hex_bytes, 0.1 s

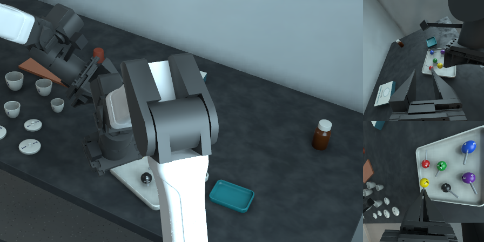R -37 801 910, -11 87 48, 43 48 -76, 3. L -64 707 982, 83 50 -23, -43 34 -84, 38. Camera 852, 5 61 79, 100 -8 0

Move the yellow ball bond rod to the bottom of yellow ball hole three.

7F282885B7F87FF7E0FFF800800800800800800801
